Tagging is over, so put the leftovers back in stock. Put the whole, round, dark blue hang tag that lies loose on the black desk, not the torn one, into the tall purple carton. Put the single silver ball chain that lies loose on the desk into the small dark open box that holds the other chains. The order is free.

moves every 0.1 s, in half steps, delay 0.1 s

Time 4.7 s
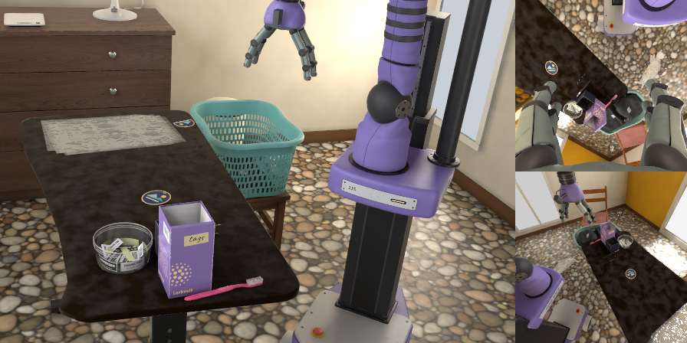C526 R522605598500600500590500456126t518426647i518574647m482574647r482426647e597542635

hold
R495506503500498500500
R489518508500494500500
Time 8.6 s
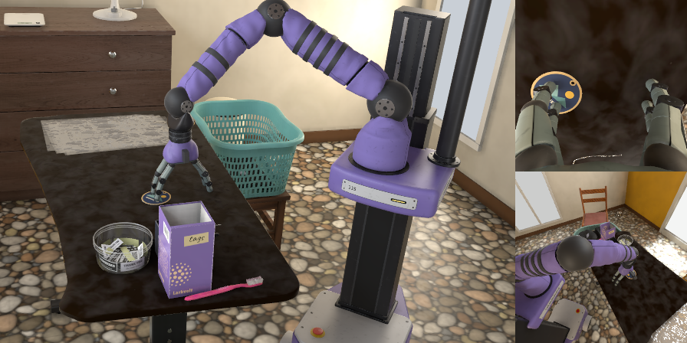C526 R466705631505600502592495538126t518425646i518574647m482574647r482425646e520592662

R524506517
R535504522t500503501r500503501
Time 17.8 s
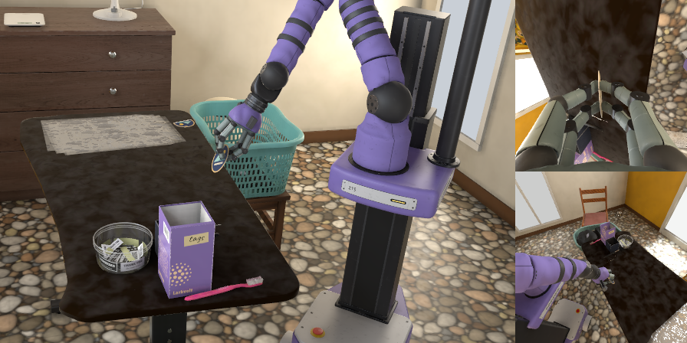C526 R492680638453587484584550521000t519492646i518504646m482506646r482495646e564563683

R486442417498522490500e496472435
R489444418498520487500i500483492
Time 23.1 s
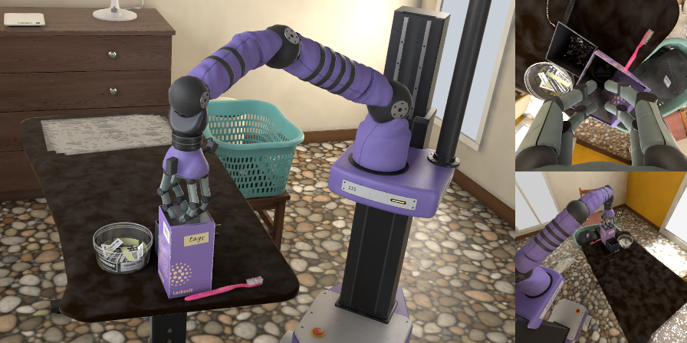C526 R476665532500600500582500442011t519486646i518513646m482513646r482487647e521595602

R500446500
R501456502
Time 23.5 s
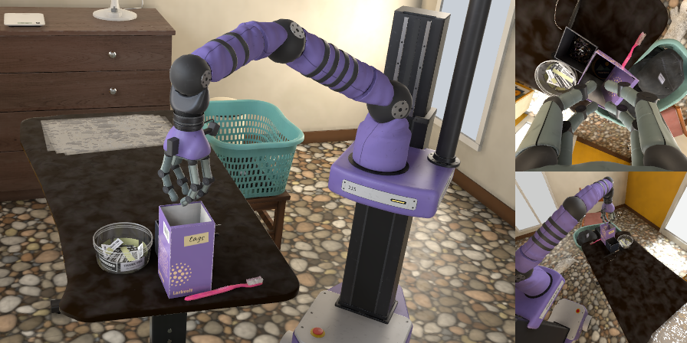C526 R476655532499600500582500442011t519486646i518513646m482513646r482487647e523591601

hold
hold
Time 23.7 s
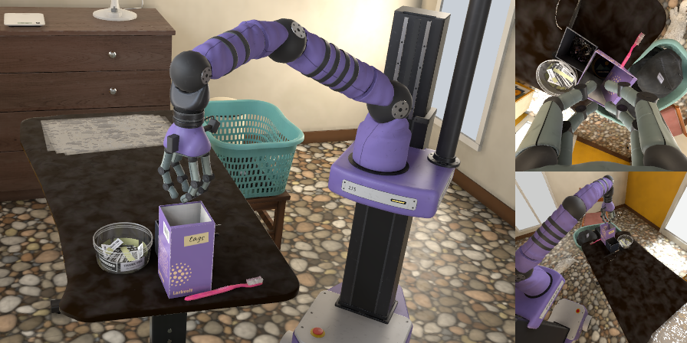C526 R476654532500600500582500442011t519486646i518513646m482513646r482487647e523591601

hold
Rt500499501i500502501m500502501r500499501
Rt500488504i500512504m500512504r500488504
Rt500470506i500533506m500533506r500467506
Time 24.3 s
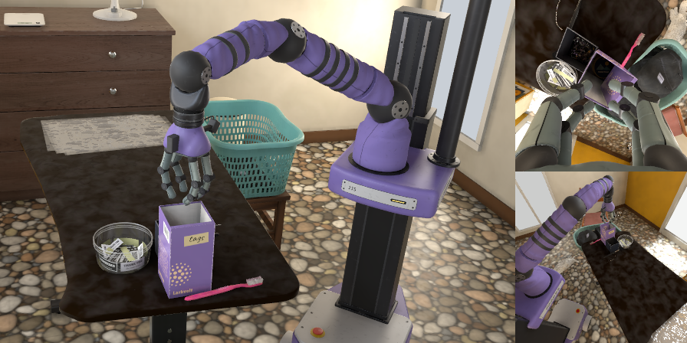C526 R476655532500600500582500442035t519474650i518525650m482525650r482475651e523591601

hold
Rt500485495
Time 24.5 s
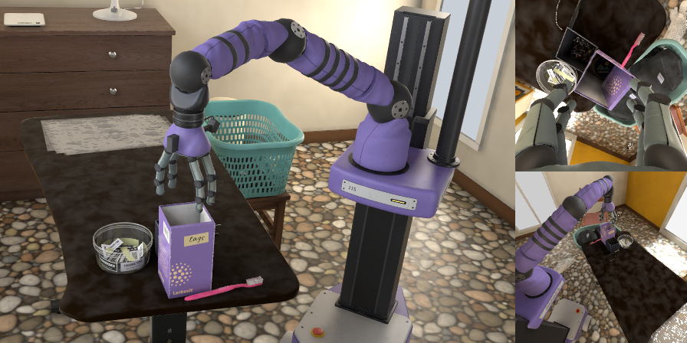C526 R476655532500600500582500442103t519440651i518558651m482558651r482442652e523591601

R500498500
hold
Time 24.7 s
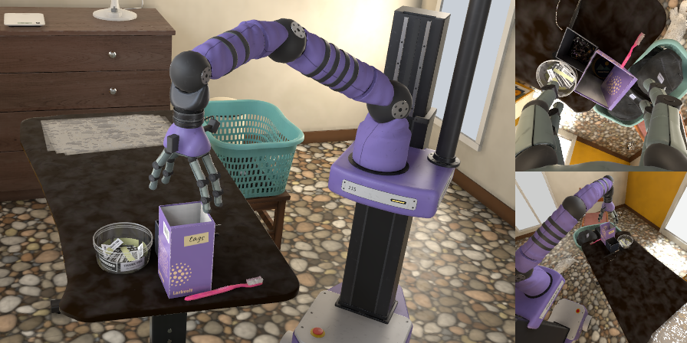C526 R476655532500600500582500442126t519428647i518572647m482572647r482428648e523591601

Rt500499500
Rt500503501i500499500m500499500r500501500
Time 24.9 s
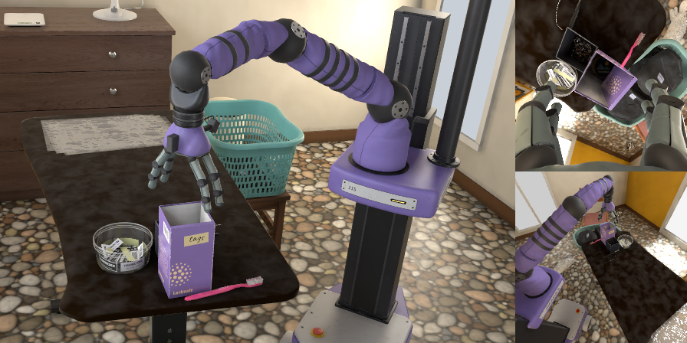C526 R476654532500600500582500442126t519425646i518573647m482573647r482427647e523591601

R500500510500502500500t500512501i500493500m500493500r500506500
R500502524500506500500t500513500i500488500m500488500r500511500
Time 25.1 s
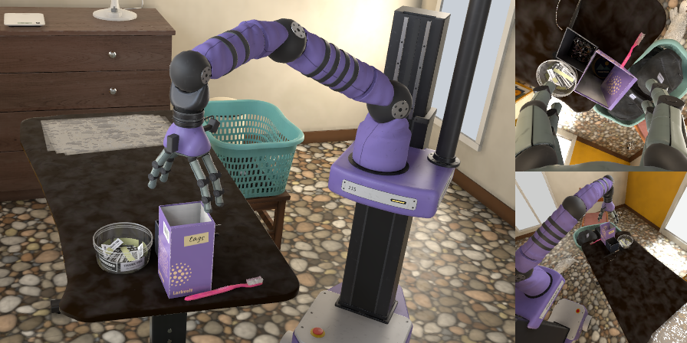C526 R476654532500600500582500442126t519426646i518573647m482573647r482427647e523591601

R501502536500508500500t500510500i500489500m500489500r500511500
R503504539500508500500t500507499i500489499m500489499r500510499
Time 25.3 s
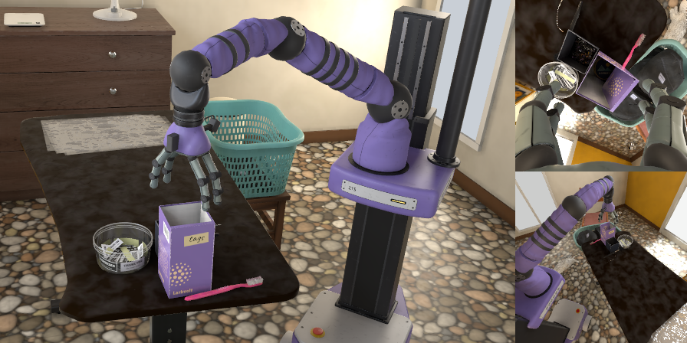C526 R476655534500600500580500441115t519435647i518567647m482567647r482433647e523590603

R503504542499508498500t500505500i500489500m500489500r500510500
R501504543499508498500t500505500i500489500m500489500r500510500
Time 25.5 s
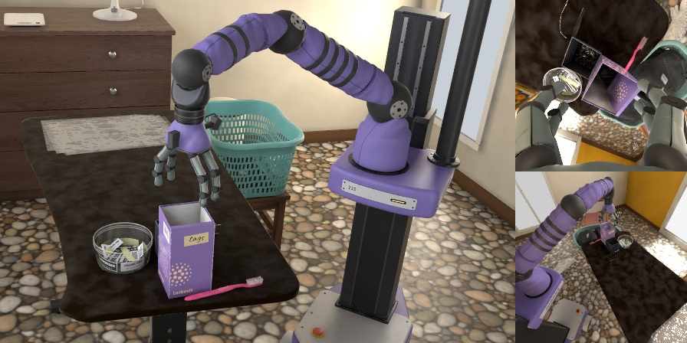C526 R476655539499600500579501438104t519440647i518560647m482560647r482440647e523587607

R503504542500508500500t500506500i500488500m500488500r500511500e497486541
R504506541502508499500t500507500i500488496m500488496r500511499e498488538
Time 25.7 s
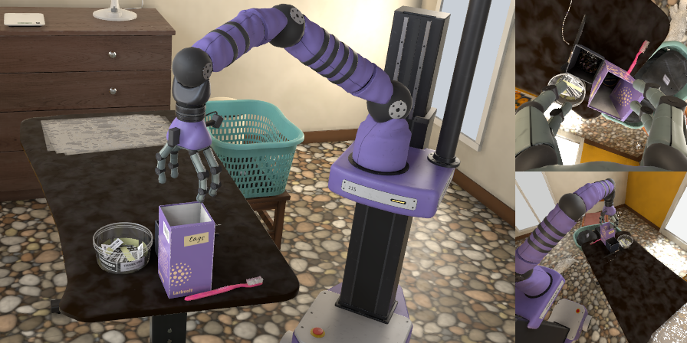C526 R476656544500600500577500436094t519443647i518553647m482553647r482446647e523585612

R503508542502508499500t500508500i500488492m500488492r500511495
R500510542500510500500t500508500i500487486m500487486r500512489
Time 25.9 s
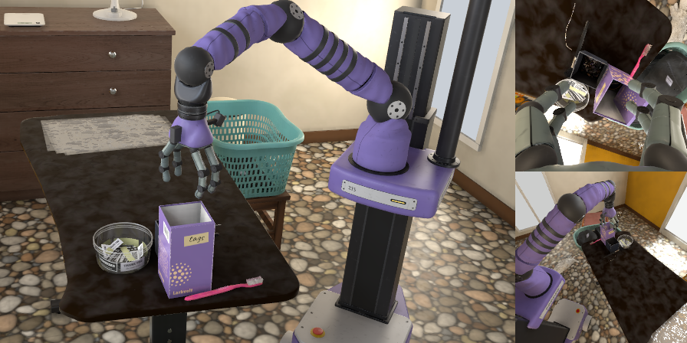C526 R477657548500600500575500433082t519447647i518545646m482545646r482452647e523583617

R501510540500510500500t500508497i500489487m500489487r500513485
R501512540500508500500t500509493i500490491m500490491r500511488
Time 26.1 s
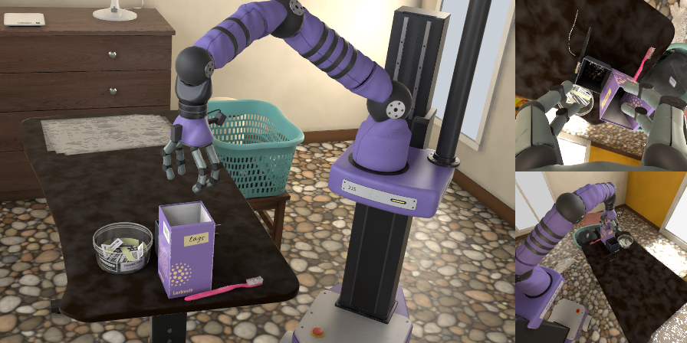C526 R477658553500600500572500431068t519452647i518537639m482537639r482461642e523581620

R500516539500508500500t500509490i500490497m500490497r500510494
R500516539500510500500t500511487i500489499m500489499r500510498
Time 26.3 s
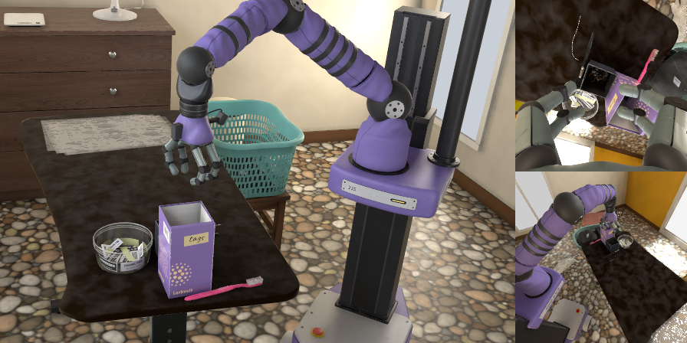C526 R477659557500600500570500428056t519458644i518530631m482530631r482469632e524580624

R502518538500510500500t500511490i500488500m500488500r500512500
R504520537500510500500t500509494i500495500m500495500r500511500
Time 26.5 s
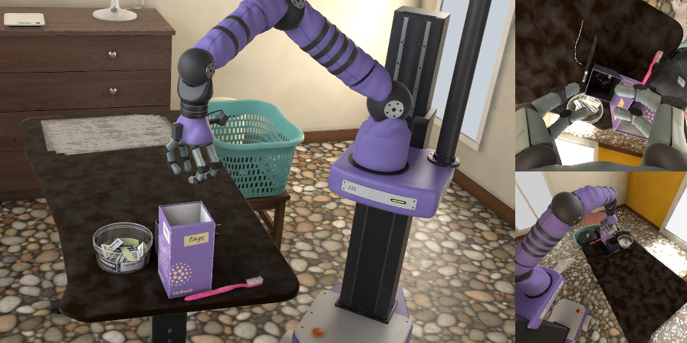C526 R477661561500600500567500426043t519465637i518524631m482524631r482474631e524578627

R502522535500510500500t500506498i500495500m500495500r500505500
R501522533500508500500t500505500r500504500
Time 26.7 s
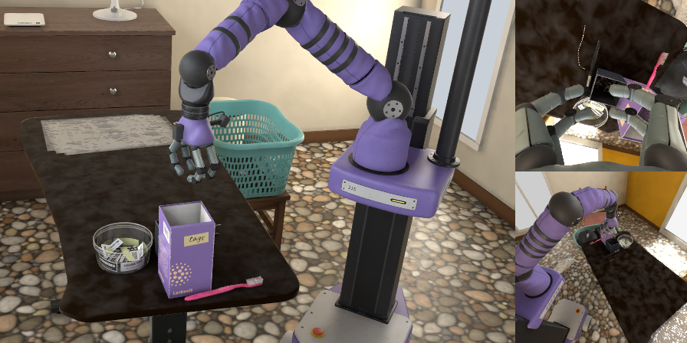C526 R477663565500600500564500423031t519471631i518518631m482518631r482481631e525577630

R501526533500510500500t500505500
R502528530500510500500t500508500
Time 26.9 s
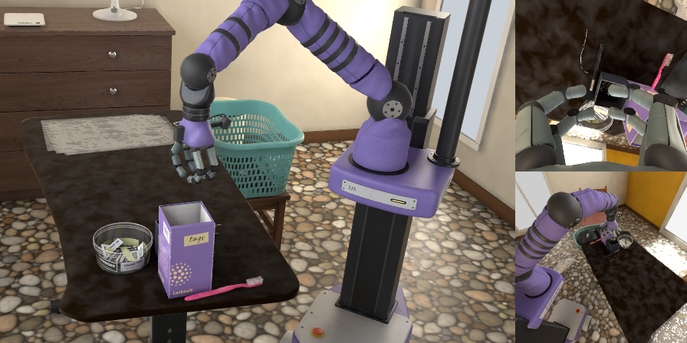C526 R477666569500600500561500421026t519474631i518517631m482517631r482483631e525577632

R501528529500510500500
R501530529499510498500t500506500
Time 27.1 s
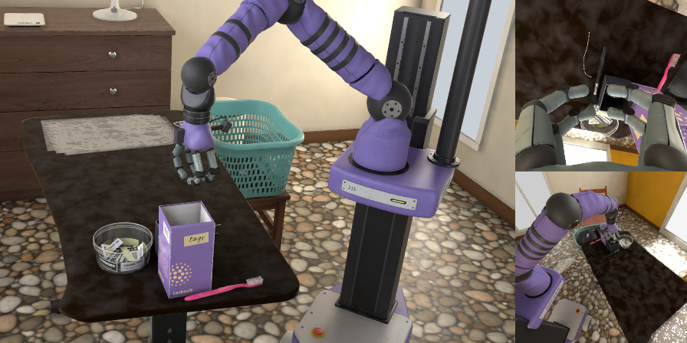C526 R478669573499600500558500419022t519478631i518516630m482516631r482485631e525576634

R501532526499508498500t500501499i500497499m500497499r500502498e493510517
R500534524500508500500t499500500i500500501m500499500r500500499e491510516
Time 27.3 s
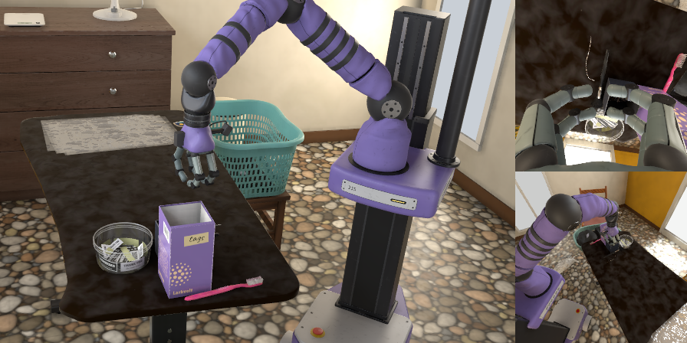C526 R478672576500600500555500417017t519482631i518516630m482516631r482485631e525577636

R502534523500510500500t500501500i500501500m500501500r500499500e495508511
R502534523500510500500m500501501r500499501e496508508
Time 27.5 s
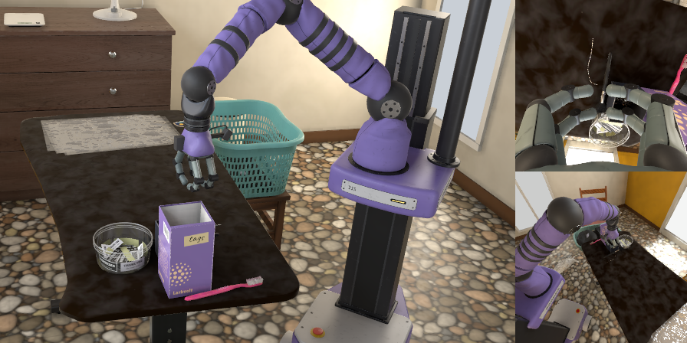C526 R478676578500600500553500415016t519483630i518514630m482514630r482486630e524578638

R502536520500508500500i500501500m500501500e493510507
R501536519500508500500e492510506
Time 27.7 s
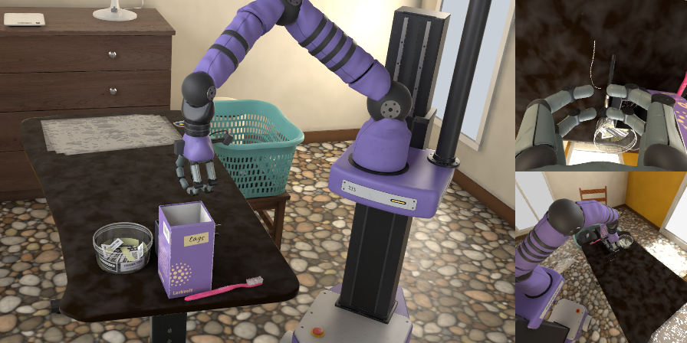C526 R478680581500600500549500413016t518484631i518516631m482515630r482485630e524579639

R500538517500508500500e491512504
R501538516501508502500e491512501
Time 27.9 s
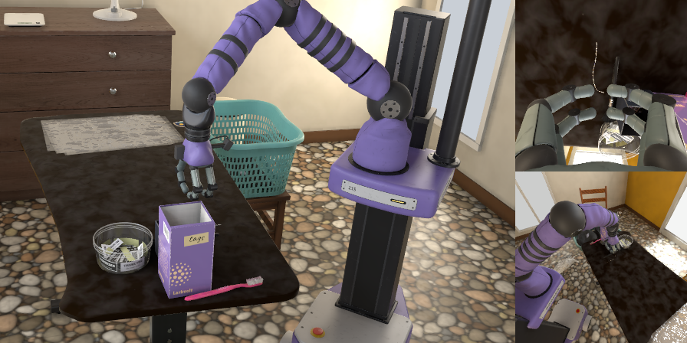C526 R478684583500600500546499411016t519484631i518516631m482515630r482485631e523580639

R500538514500510500500
R502538513500508500500
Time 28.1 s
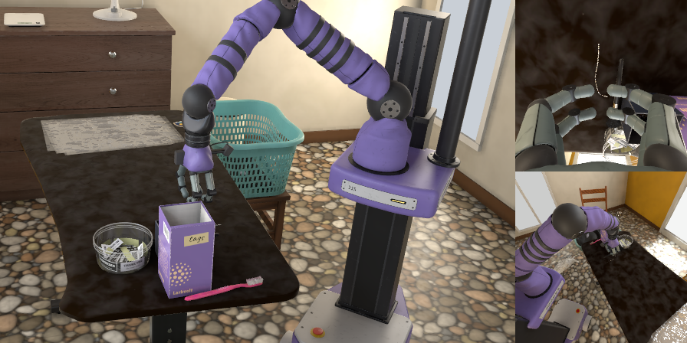C526 R478689585500600500543500410016t519484631i518516631m482515630r482485631e522581640

R500536514500506500500
R501530512500506500500
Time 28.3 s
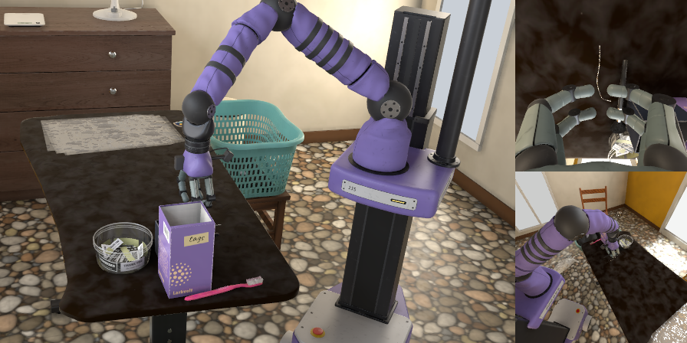C526 R478693586500600500540500409016t519484631i518516631m482515630r482485631e521583640

R500518507500506500500
R501506502
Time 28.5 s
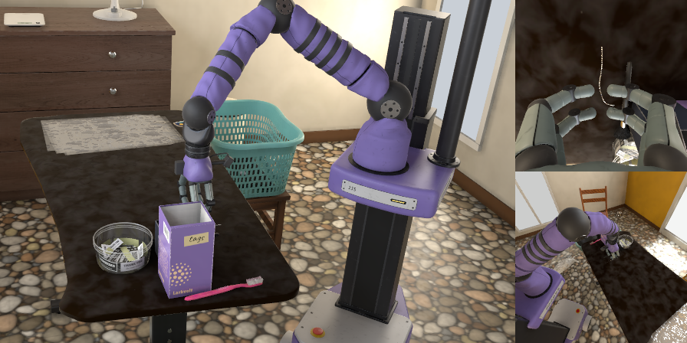C526 R478697588500600500538500408016t519484631i518516631m482515630r482485631e520584640

hold
hold
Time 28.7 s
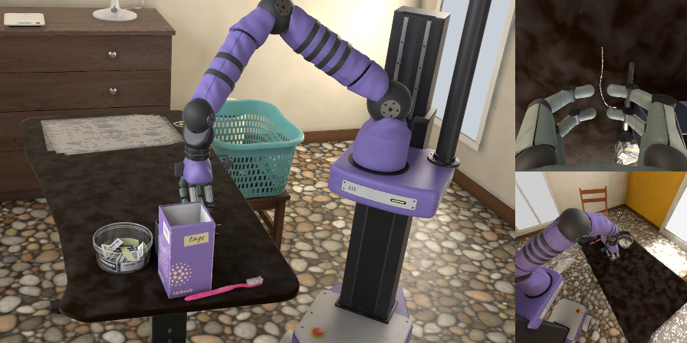C526 R478698588500600500537500407016t519484631i518516631m482515630r482485631e519585640

R498510501
R498524501
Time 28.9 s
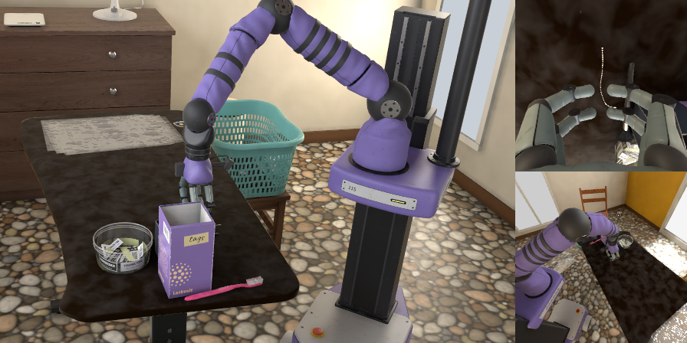C526 R478698588500600500537500407016t519484631i518516631m482515630r482485631e520585640

R498536501500502500500
R498542501
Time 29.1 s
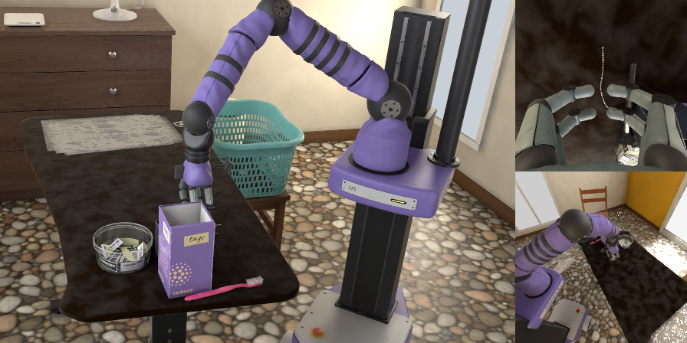C526 R478700588500600500537500407016t519484631i518516631m482515630r482485631e519586639

R500540500500502500500
R500534500
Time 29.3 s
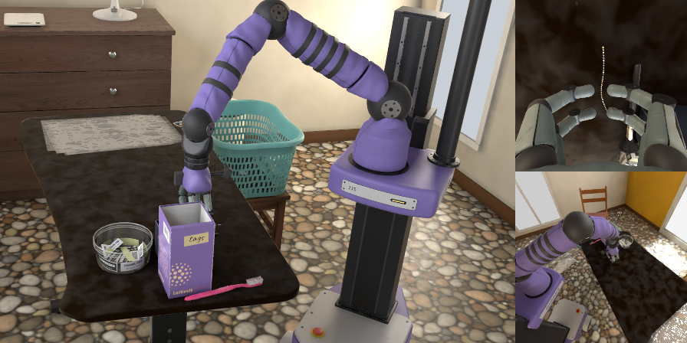C526 R478705588500600500536500407016t519484631i518516631m482515630r482485631e517589638

R500526500
R500520500
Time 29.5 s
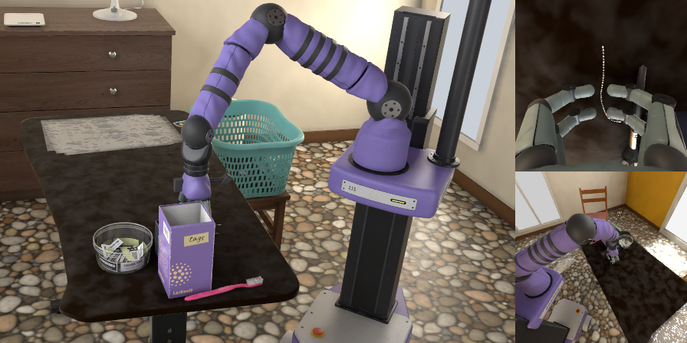C526 R478709588500600500536500407016t519484631i518516631m482515630r482485631e516591637

R500512500
Rt500505501i500495501m500496501r500504501
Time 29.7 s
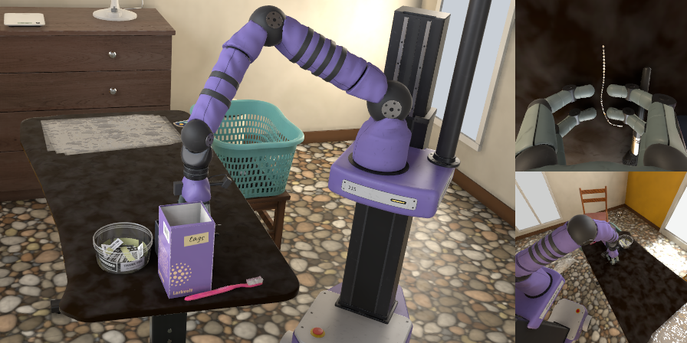C526 R478710588500600500536500407015t519484630i518516630m482515630r482485630e515592637

Ri500496501
R503510500i500496501m500496501r500504501
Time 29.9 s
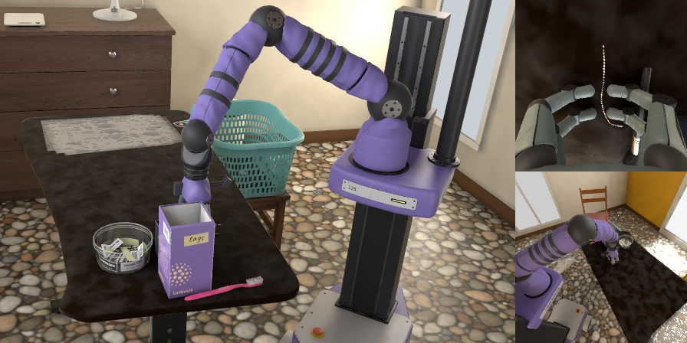C526 R478710588500600500536500407014t519485630i518515630m482515630r482486630e515592637

R503510500t500503501i500496501m500496501r500504501
Rt500503501i500496501m500495501r500504501
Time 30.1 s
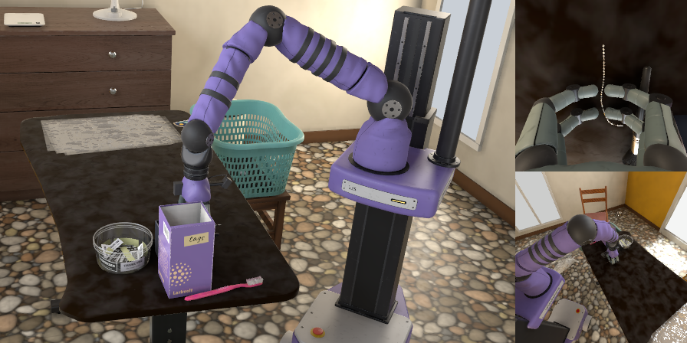C526 R478710588500600500536500407007t519489630i518512630m482512630r482488630e515592637

Ri500496501r500504501
Rt500503500i500496500m500495500r500505500
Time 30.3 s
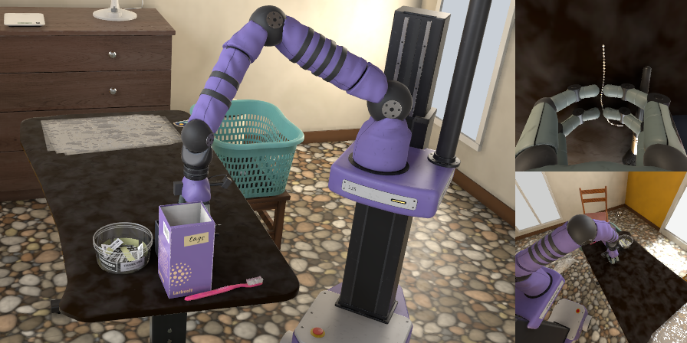C526 R478710588500600500536500407003t519491630i518510630m482509630r482491630e515592637

Rt500503500i500496500m500495500r500505500
Rt500503500i500496500
